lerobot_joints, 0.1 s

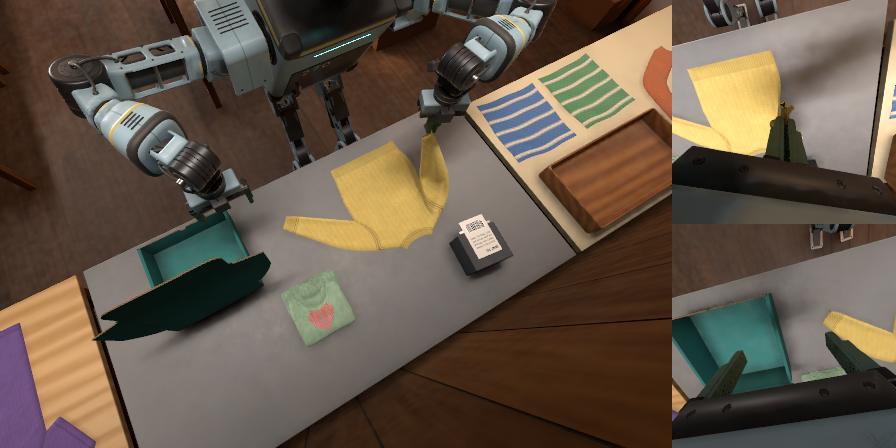R joints 22 103 14 118 104 -90 30, 391 -446 196, 0 0 -100, 0 100 0, 110. L joints 128 36 -83 114 101 -98 55, 440 129 209, 1 0 -100, 41 91 0, 3. Torso joints 372. Base. Camera 783 -379 956, -28 18 -94, 49 87 2
{"right_j1.pos": 21.7, "right_j2.pos": 102.7, "right_j3.pos": 14.4, "right_j4.pos": 117.7, "right_j5.pos": 104.1, "right_j6.pos": -89.7, "right_j7.pos": 30.1, "right_grip.pos": 100, "left_j1.pos": 128.3, "left_j2.pos": 35.7, "left_j3.pos": -83.3, "left_j4.pos": 114.0, "left_j5.pos": 101.1, "left_j6.pos": -97.6, "left_j7.pos": 55.0, "left_grip.pos": 3, "t1.pos": 371.8, "forward.pos": 0.0, "left.pos": 0.0, "turn_left.pos": 0.0}

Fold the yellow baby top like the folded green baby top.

{"right_j1.pos": 21.7, "right_j2.pos": 102.7, "right_j3.pos": 14.4, "right_j4.pos": 117.7, "right_j5.pos": 104.1, "right_j6.pos": -89.7, "right_j7.pos": 30.1, "right_grip.pos": 100, "left_j1.pos": 129.2, "left_j2.pos": 30.4, "left_j3.pos": -83.0, "left_j4.pos": 111.1, "left_j5.pos": 101.8, "left_j6.pos": -97.8, "left_j7.pos": 61.0, "left_grip.pos": 0, "t1.pos": 371.8, "forward.pos": 0.0, "left.pos": 0.0, "turn_left.pos": 0.0}
